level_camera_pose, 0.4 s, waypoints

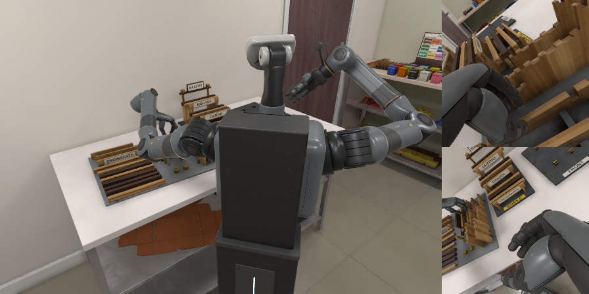R 267 368 1095, -78 50 -38, -8 52 85, 30, tips 17 24 124, 26 70 125, 6 70 125, -15 71 121. L -281 649 1327, 9 100 -4, -86 5 -51, 21, tips 17 -28 124, 25 -65 125, 6 -65 124, -14 -65 121. Base. Camera 728, -1 48 88, 100 3 0
R567592524422550462492552585030t500500500i500500500m500500500r500500500 L430662582509600496414505449021t500500500i500500500m500500500r500500500 B500500500

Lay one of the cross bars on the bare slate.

Rt499500500 L430670582509600496414505448021t500500499m500501500
